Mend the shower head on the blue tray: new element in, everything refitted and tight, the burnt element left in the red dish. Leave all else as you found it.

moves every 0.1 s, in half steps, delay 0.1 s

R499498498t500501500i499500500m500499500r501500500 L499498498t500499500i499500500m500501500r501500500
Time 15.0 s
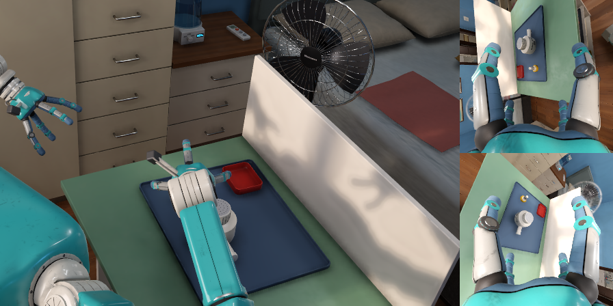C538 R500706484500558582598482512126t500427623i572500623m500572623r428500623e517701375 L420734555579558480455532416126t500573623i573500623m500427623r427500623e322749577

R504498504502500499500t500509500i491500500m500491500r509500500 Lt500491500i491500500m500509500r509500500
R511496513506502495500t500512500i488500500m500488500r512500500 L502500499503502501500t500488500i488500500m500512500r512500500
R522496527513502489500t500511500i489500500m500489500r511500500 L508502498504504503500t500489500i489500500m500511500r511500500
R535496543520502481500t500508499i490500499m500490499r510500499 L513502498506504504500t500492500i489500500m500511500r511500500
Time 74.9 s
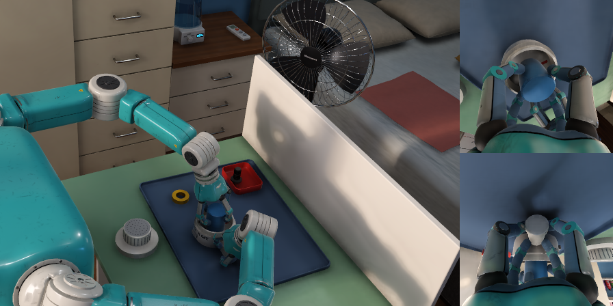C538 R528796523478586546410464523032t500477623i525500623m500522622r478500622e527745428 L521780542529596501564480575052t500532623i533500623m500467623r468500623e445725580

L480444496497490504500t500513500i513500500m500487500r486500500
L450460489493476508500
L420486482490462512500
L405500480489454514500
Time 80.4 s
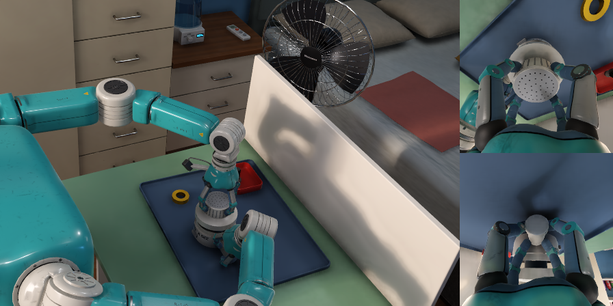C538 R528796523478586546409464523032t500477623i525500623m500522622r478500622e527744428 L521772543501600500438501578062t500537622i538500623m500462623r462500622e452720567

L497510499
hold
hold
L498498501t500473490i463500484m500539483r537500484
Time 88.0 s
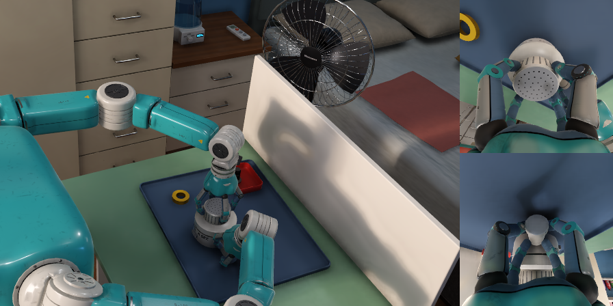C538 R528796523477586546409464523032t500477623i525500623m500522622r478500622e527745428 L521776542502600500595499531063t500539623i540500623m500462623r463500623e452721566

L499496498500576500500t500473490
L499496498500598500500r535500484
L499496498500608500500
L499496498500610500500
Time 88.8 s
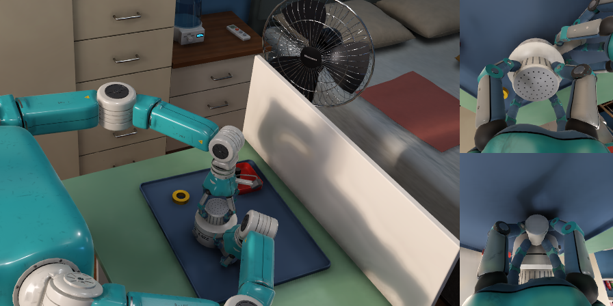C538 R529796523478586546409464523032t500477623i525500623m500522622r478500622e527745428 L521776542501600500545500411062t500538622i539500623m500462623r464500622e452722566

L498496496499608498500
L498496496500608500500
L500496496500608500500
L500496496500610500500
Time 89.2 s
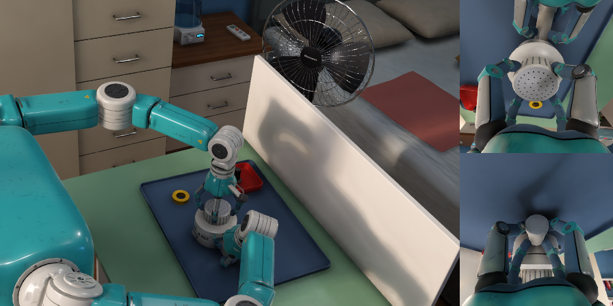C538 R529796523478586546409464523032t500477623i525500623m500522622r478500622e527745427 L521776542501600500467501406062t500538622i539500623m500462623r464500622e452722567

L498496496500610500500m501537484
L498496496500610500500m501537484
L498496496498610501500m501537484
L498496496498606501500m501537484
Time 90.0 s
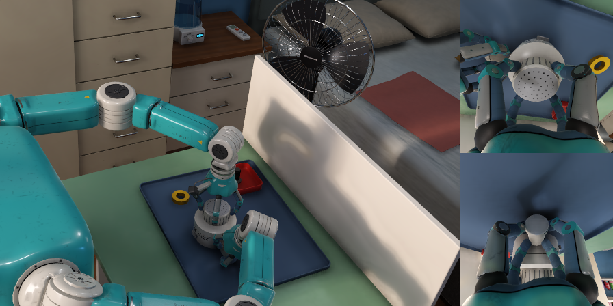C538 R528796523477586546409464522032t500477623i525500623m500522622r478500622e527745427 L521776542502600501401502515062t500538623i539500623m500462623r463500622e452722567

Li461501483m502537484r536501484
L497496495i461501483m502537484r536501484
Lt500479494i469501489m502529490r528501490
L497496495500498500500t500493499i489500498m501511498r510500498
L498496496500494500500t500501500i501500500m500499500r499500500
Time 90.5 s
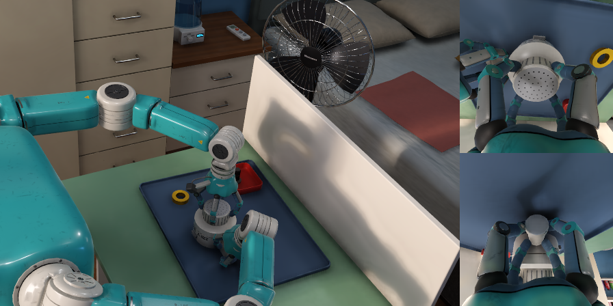C538 R528796523477586546409464522032t500477623i525500623m500522622r478500622e527745428 L521776542501600500402501521063t500538623i539500623m500462623r463500622e452722566

Lt500502500i502500500m500498500r498500500
L498496496500492500500t500503500i503500500m500497500r498500500
L498496496500472500500t500503500i504500500m500497500r497500500
L499498498500446500500t500507500i506500500m500493500r493500500
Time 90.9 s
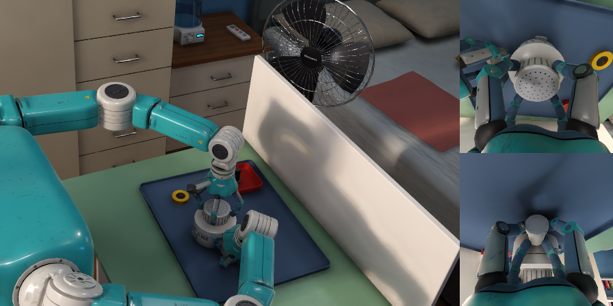C538 R528796523477586546409464522032t500477623i525500623m500522622r478500622e527745428 L521776542501600500401501510070t500542623i542500623m500459623r458500623e452722566

L498498501500420500500r493500500
L498498501499402498500t500504500
L498496501499394498500t500501500r498500500
L500498500500396500500
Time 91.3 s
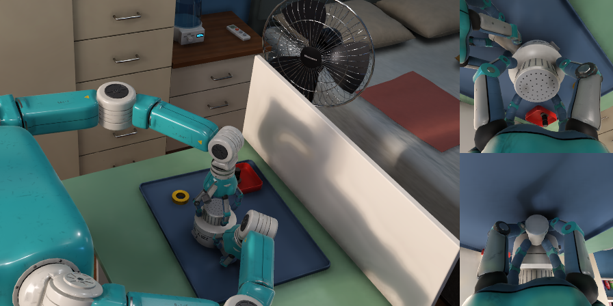C538 R528796523477586546409464522032t500477623i525500623m500522622r478500622e527745428 L521776542502600500411502455081t500548623i547500623m500453623r452500623e452721566

L500496500500394500500
L499496498500392500500e501508497
L498496501500392500500
L498498501500394500500
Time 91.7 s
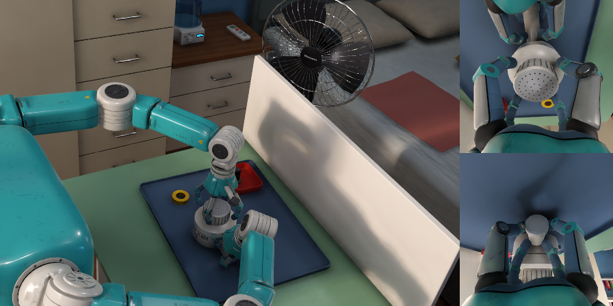C538 R528796523477586546409464522032t500477623i525500623m500522622r478500622e527745428 L521776542501600500469501405081t500548623i547500623m500453623r452500623e452722566

L499498498500396500500
L499498498500394500500
L499498498500392500500
L498496501500394500500
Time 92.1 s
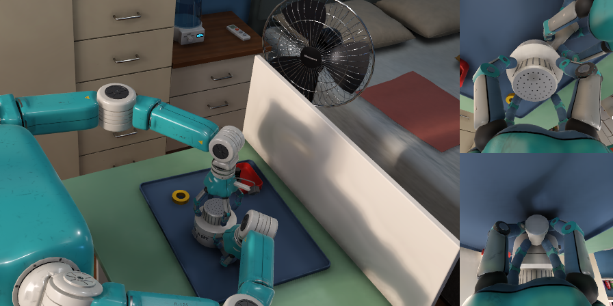C538 R528796523477586546409464523032t500477623i525500623m500522622r478500622e527744428 L521776542501600500545500411081t500548623i547500623m500453623r452500623e452722566

L498496501500394500500
L499496498502394499500
L499498498502394499500
L499498498500398500500
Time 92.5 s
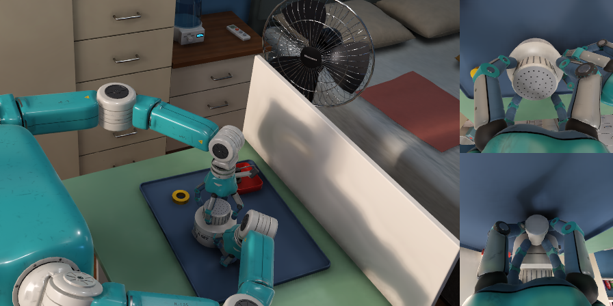C538 R528796523477586546409464523032t500477623i525500623m500522622r478500622e527744428 L521776542501600500598499479081t500548623i547500623m500453623r452500623e452722566

L498496501500410500500
L497496499500430500500
L499496498500462500500
L500498500500488500500
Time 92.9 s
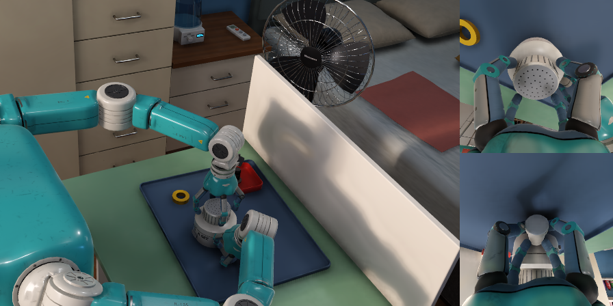C538 R528796523477586546409464523032t500477623i525500623m500522622r478500622e527744428 L521776542501600500596499528081t500548623i547500623m500453623r452500623e452722566

hold
hold
L500500500t500495500i496500500m500504500r505500500
L500502500t500488500i488500500m500512500r512500500
Lt500488500i488500500m500512500r512500500
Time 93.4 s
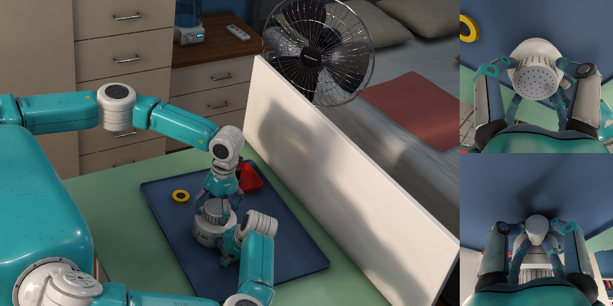C538 R528796523478586546409464523032t500477623i525500623m500522622r478500622e527744428 L521776542501600500595499530077t500545623i546500623m500454623r454500623e452722566

L498498501t500498500i496500500m500504500r504500500
Lt500489497i481500496m500516496r516500496
L497498499499504498500t500478493i466500488m500531489r530500489
L499498498499520498500t500471489i459500482m500538483r537500483
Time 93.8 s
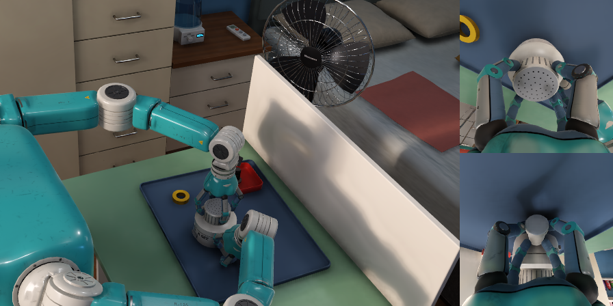C538 R528796523477586546409464523032t500477623i525500623m500522622r478500622e527744428 L521777542501600500596499529065t500540623i541500623m500461623r462500623e452722566

L500496500500542500500t500472490m500537484r536500485
L500496500500570500500r535500485
L499496498500590500500
L499496498500600500500
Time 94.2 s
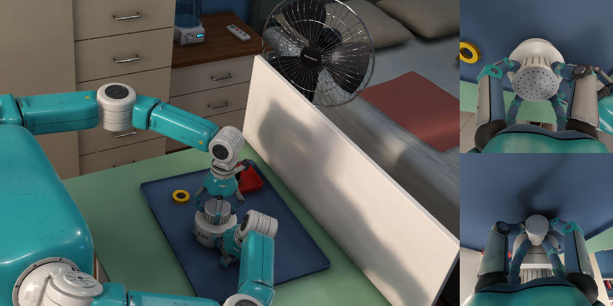C538 R529796523478586546410464523032t500477623i525500623m500522622r478500622e527744428 L521777542502600500600498491063t500539622i540500623m500462622r463500622e452722566

L499496498500600500500
L499496498500602500500
L499496498500602500500
L499496498500600500500
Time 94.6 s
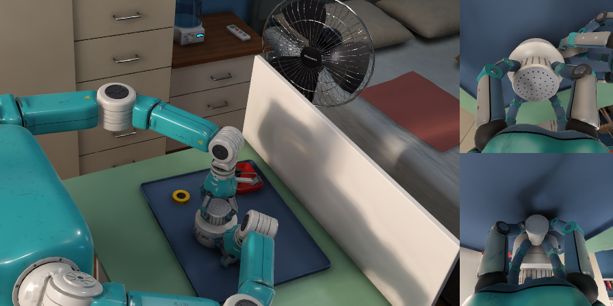C538 R529796523478586546410464523032t500477623i525500623m500522622r478500622e527744428 L521777542501600500567499425063t500539622i540500623m500462622r463500622e452722566

L499496498500600500500
L499496498500602500500
L499496498500602500500
L498496496500602500500m501536484r535501485
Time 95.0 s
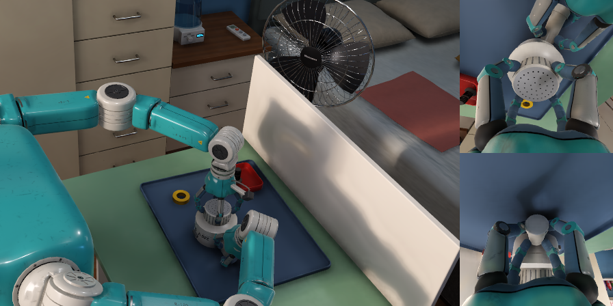C538 R529796523478586546410464523032t500477623i525500623m500522622r478500622e527744428 L521777542502600500498500400063t500539622i540500623m500462622r463500622e452722566

L498498496500602500500i460501482m501536484r535501485
L498498496500602500500i460501482m502536484r535501485
L500498496500602500500i460501482m502536484r535501485
L500498496500600500500i460501483m502536485r535501486
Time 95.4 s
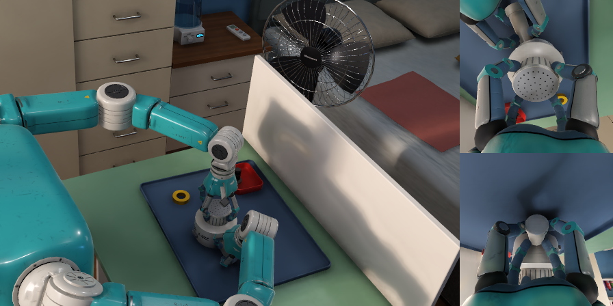C538 R529796523478586546409464523032t500477623i525500623m500522622r478500622e527744428 L521777543502600500430502429063t500539622i540500623m500462622r463500622e452722567

L498496496500598500500i460501483m502536484r535501485
L498496496500586500500i460501483m502536484r535501485
L497498495500568500500i460501482m502536484r535501485
L497498495500550500500i460501483m502536485r535501486
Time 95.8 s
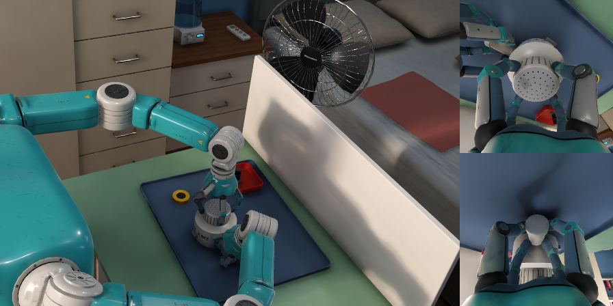C538 R528796523478586546410464523031t500477623i525500623m500522622r478500622e527744428 L521777543502600500401502486063t500539622i540500623m500462622r463500622e452722567

L497498495500538500500i460501483m502536485r535501486
L497498495500522500500i460501482m502536484r535502485
Li461502483m502537484r535502485
Li461502483m502537484r536502485
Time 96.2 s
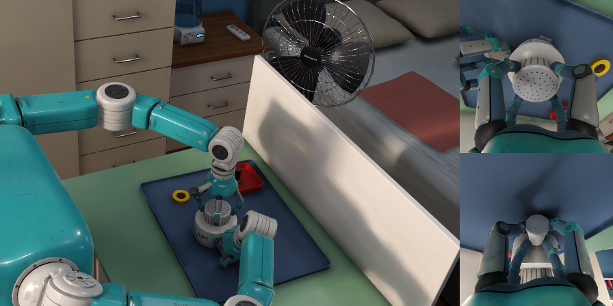C538 R528796523478586546410464524031t500477623i525500623m500522622r478500622e527744427 L521777542502600500400502505063t500538622i539500623m500462622r463500622e452722566

Li461502483m502537484r536502485
Ri472500485m500475486r525500486 Lt500480494i469501490m502529490r528501491
Rt500511494i481500490m500484491r516500492 Lt500493499i489500498m501511498r510500498
R501498502t500496499i499500498m500502499r498500499 Lt500501500i501500500m500499500r499500500
Rt500485501i512500500m500515501r485500501 Lt500502500i502500500m500498500r498500500
Rt500484501i514500501m500518502r482500502 L497496499t500503500i504500500m500498500r498500500
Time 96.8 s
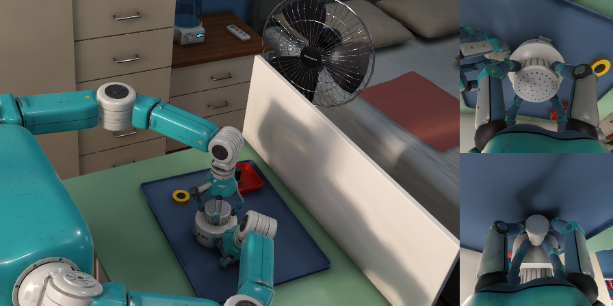C538 R528796523478586546410464524034t500475622i526500623m500522621r478500621e527744427 L521777542502600500400502506067t500539622i540500623m500460623r460500623e452722566

R502492499t500486501i515500501r483500502 L497490499t500504500i504500500m500497500r497500500
R501484497t500495500i508500500m500508500r492500500 L497478499t500510500i510500500m500490500r489500500
R501470493i502500500 L497462499i508500500r490500500
R501458488t500501500 L494448501m500493500
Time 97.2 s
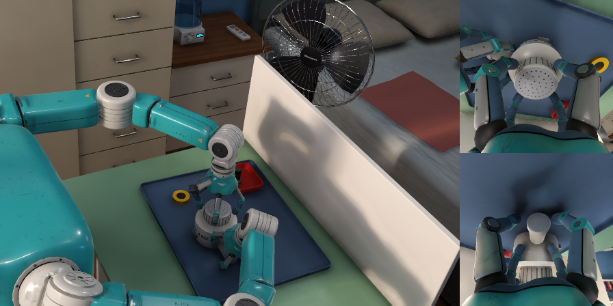C538 R529795523478586545409465523065t500460623i540500623m500539623r461500623e527744428 L521774542502600500400502508079t500546623i547500623m500454623r454500623e452721567

R501446484 L473446500501490493500r497500500
R500440478i499500500 L447450497499480485500e458484577
R488436463 L430460499499474480500e445490588
R479436448 L425468497498472479500e443488579
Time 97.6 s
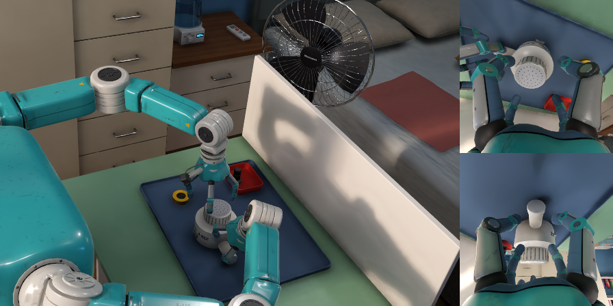C538 R529784519478587545409465523065t500461623i539500623m500539623r461500623e529739424 L514764542509600500400509499088t500550622i550500623m500449623r450500623e448716575

R476432438 L423468494496472478500
R471442436 L423474494494472479500
R474444444 L429474497495472480500
R477450449 L434476497496476482500
